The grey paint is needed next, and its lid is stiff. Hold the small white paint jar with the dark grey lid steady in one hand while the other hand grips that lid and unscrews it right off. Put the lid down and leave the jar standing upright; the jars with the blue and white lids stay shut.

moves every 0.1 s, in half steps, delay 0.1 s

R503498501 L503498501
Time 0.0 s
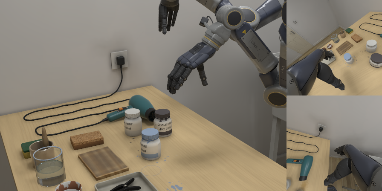C521 R515573626490599489496510599096t515488623i521606624m504606625r487607622l472604602e578561567 L529599533494599510594503534096t515512623i521394624m504394625r487393622l472396602e604610542

hold
Ri501500500r500489501l500498501
Ri502500500m501500500r500458494l502476507 L502500499
Rm502500500r502437467l506446496
Rm502500500r503451448l507440468
Ri501500500l505464455
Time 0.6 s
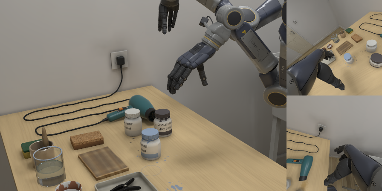C521 R515573626490599489496510599096t515488623i523605624m505606625r489548601l476560605e578561567 L528599533494599510594503534096t515512623i521394624m504394625r487393622l472396602e604610541

Rl501491466
Rl500501485
Rr500501495
Rl500500497
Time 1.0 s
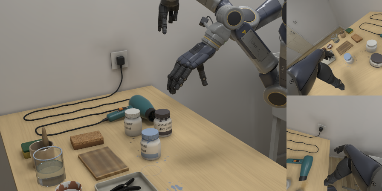C521 R515573626490599489496510599096t515488623i524605624m506606625r490539570l479539562e578561567 L528599533494599510594503535096t515512623i521394624m504394625r487393622l472396602e604610541

Li501500500r500511501l500502501
Li502500500m501500500r500542494l502524507
Li502500500m502500500r502563467l506554496
Lr503549448l507560468
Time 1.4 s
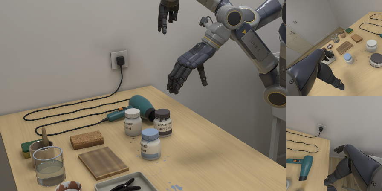C521 R515573626490599489496510599096t515488623i524605624m506606625r490540566l478539559e578561567 L528599533494599510594503535096t515512623i523395624m505394625r487425619l473413608e604610541

Ll505536455
Ll501509466
Ll500499485
Rt500501500i500499500m500499500 Lt500499500i500502501m500501500r500499495l500499494
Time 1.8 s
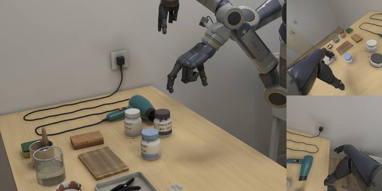C521 R515573626490599489496510599096t515488623i524605624m506606625r490540566l478539559e578561567 L528599533494599510594503535096t515512623i523394624m506394625r490461571l479462563e604610541

R507502496499496503500t500505501i500492501m500495500 L501500504500506500500t500491501i500512501m500509500
R513508487498488508500i500492501 L498502511500516500500i500513501m500512500
R519514478496480512500t500508501m500495500 L493504519498526501500t500493501i501504500m500511500
R524520470494472516500i500498500m500495500 L490506525497536499500t500494500i501502499m500505500
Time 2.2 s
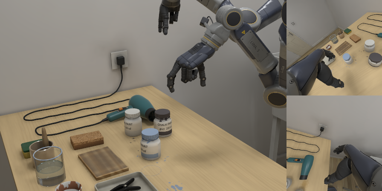C521 R517575624487598487489511599092t515493624i524597625m506602625r490540566l478539559e581564564 L528599534495599510596503527083t515504624i523407626m506404625r490460566l479461559e603610541

R525524469493470519500t500501500m500499500 L489508534499546498500t500492501i500503500
R526526471492470517500t500510501i500495500m500495500r500500499l501501499 L487510539499554498500t501477501i499512501m500509500r500500497l500500498
R525528472492470517500t500501500i500501500m500498500r500501500l501500500 L484512541498556501500t500499500i499500500m500501500r499500500l501500500
R524530470492470517500t500499500i500501500r500500501 L484512541498556501500t500506499i500497500r500500501l500500501
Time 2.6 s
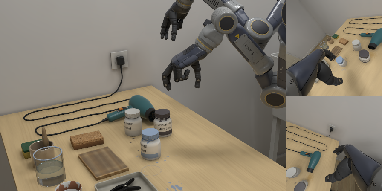C521 R521580617478595478465513593079t515501625i524594625m506597625r490540566l479539559e590572558 L525602542499600509600502490061t516488626i523413626m506412625r490460565l479461558e599609541

R524532470490472518500i500502500r500500501l500500501e537528480 L484512541498558501500l500500501
R524538470488472518500 L484512541498558501500
R522544469486474519500 L484512541498556501500e461498492
R522548469484474520500 L486512540497556502500e457502478
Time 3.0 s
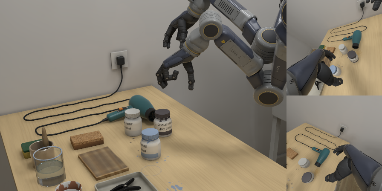C521 R526588610472589465444514582084t515497625i524596625m506596625r490540567l479539560e599580554 L521604551503600507586501449075t515498624i523408626m506408625r490460566l478461560e591608542

R521554470484478523500 L486516538497558502500e460498486
R520562468482482524500 L485516539499558503500e463488502
R519570466479486526500 L486516540499556503500
R515578469477492527500e582550501 L486516540499556503500
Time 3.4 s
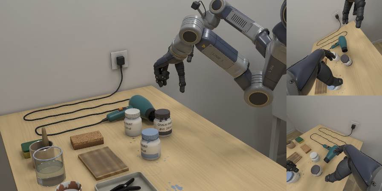C521 R529601602464578449430513570084t515497625i524596625m506596625r490540567l479539560e612590554 L517608560504600504556501417075t515499624i523408626m506408625r490460566l478461560e583606541

R513580472478498529500e588540500 L487516539499556503500
R510582475479504530500e590530499 L486518538499556503500
R507582478481510529500e574512492 L486522538499558503500
R505582482483512528500e548494483 L488522537499558503500
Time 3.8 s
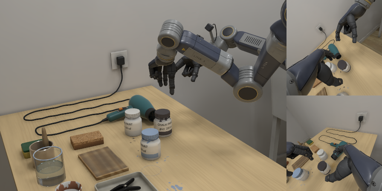C521 R531618596449560438427508568084t515497625i524596625m506596625r490540567l479539560e631597553 L513612568503600501516500401075t515499624i523408626m506408625r490460566l478461560e574602542

R503580483484514530500e527488482 L489524534499556503500
R500580486486518530500e515492490 L488528532501556504500
R500574488491520523500e499490491 L490530525502552503500
R499562491497520509500e480480484 L495528518502546503500
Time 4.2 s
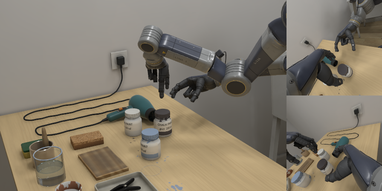C521 R530635593431540440434501576084t515497625i524596625m506596625r490540567l479539560e635595551 L510618576501600499472500404075t515499624i523408626m506408625r490460566l478461560e566597543

R498540494499516503500e478480485 L498524511501536502500
L501518504501526502500
R502500499 L501510502501514502500
R502498499
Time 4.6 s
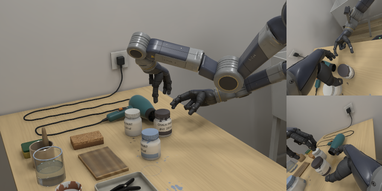C521 R529642592425537446442500581084t515497625i524596625m506596625r490540567l479539560e632592549 L509624578500600500449500414075t515499624i523408626m506408625r490460566l478461560e563595542

hold
hold
hold
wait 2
R503496501 L504498499
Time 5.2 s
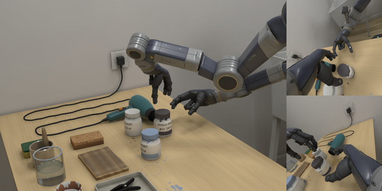C521 R529642592425538446441500581084t515497625i524596625m506596625r490540567l479539560e632592549 L509624578500600500449500414075t515499624i523408626m506408625r490460566l478461560e563595542

hold
hold
R502500499 L503500501
R490508492 L503510501
R476518482 L504522499
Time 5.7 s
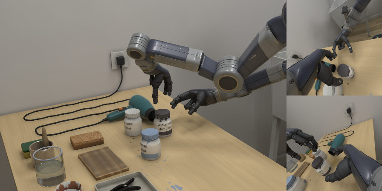C521 R529642592425538446441500581084t515497625i524596625m506596625r490540567l479539560e632592549 L510624578500600500449500414075t515499624i523408626m506408625r490460566l478461560e563595542

R466524474 L503530501
R461524470 L503534501
R459522470 L503538501
R458518468 L503536501
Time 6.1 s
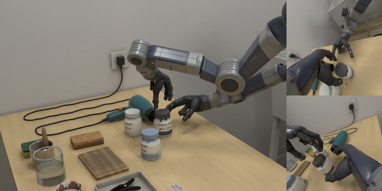C521 R521648586425537446441500581084t515497625i524596625m506596625r490540567l479539560e627593551 L510631578500600500449500414075t515499624i523408626m506408625r490460566l478461560e564597540

R461514470 L502532499
R467508476 L503526498
R476504482 L503520501
R484500487 L503512501
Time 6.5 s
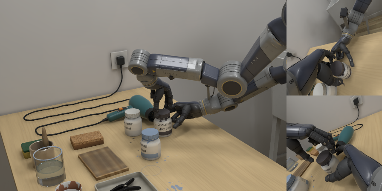C521 R513651580425537446441500581084t515497625i524596625m506596625r490540567l479539560e622593552 L510638578500600500449500414075t515499624i523408626m506408625r490460566l478461560e565598539

R493500493 L503506501
hold
hold
hold
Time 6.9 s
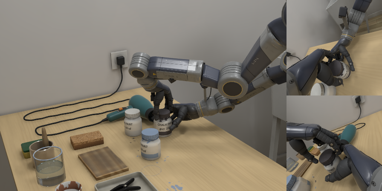C521 R511651579425538446441500581084t515497625i524596625m506596625r490540567l479539560e621593552 L510640578500600500449500414075t515499624i523408626m506408625r490460566l478461560e565599539

Rt500504500i500495500m500495500 Lt500495500i500503500m500505500
hold
Ri500495500m500495500 Lt500495500i500503500m500505500
Rt500503500i500495500m500495500 Lt500495500i500503500m500505500
Rt500503500i500495500m500495500 Lt500495500m500505500
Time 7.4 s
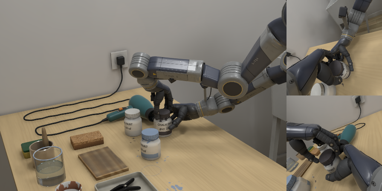C521 R511651579425538446441500581073t515502625i524589625m506590625r490540567l479539560e621593552 L510640578500600500449500414064t515493624i523412626m506415625r490460566l478461560e565599539

Rt500503500i500495500m500495500 Lt500495500i500503500m500505500
Rt500503500i500495500m500495500 Lt500496500i500503500m501505500
Rt500503500i501500500m500495500 Lt500496500i500503500m501505500
Rt500503500i500501500m500495500 Lt500496500i500503500m500505500
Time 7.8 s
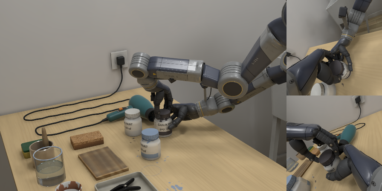C521 R511651579425538446441500581063t515506625i524585625m506584625r490540567l479539560e621593552 L510640578500600500449500414054t516488624i523416626m507421626r490460566l478461560e565599539

Rt500503500m501500500 Lt499501500i500504500m499500500
Rt500503500m500501500
Rt500500499i500499500m500499500 Li500504500
Rt501524497i499488499m500487497r500500498l500500498 Li500505500m501500500
Rt504547488i498475496m499475493r500500497 Li500505500
Rt506561476i498468493m499468489r500500497l501500497 Lt501488499i500505499m500506499r500500499
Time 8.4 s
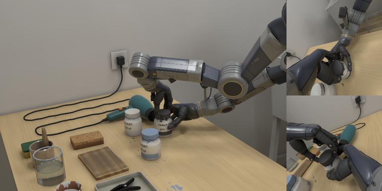C521 R511651579425538446441500581058t515510624i523583625m506583625r490540565l479539559e621593552 L510640578500600500449500414053t515489624i523421626m506420626r490460566l478461560e565599539

Rr500500497 Lt503464491i499517496m499517495r500500497l500500498
Rt507562472i498466491m499466487r500500497l501501497 Lt506445478i497528492m499527490l501500497
Rr500500497 Lt507441472i497532490m499529488r500500497
Rr500500497l500500498 Lt507441471i496535489m499532487r500500497l501499497
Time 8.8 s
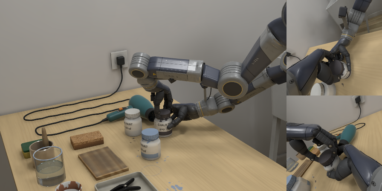C521 R511651579425538446441500581056t515511625i524582625m506582625r490540562l479540555e621593552 L510640578500600500449500414047t515485624i524423625m506423625r490460563l479461557e565599539

Rm500466488r500500497l500500498 Lt508441470r500500497
Lt508441470i496535488r500500497l500500498
Rr500501498l500501498 Lr500500497l500500498
hold
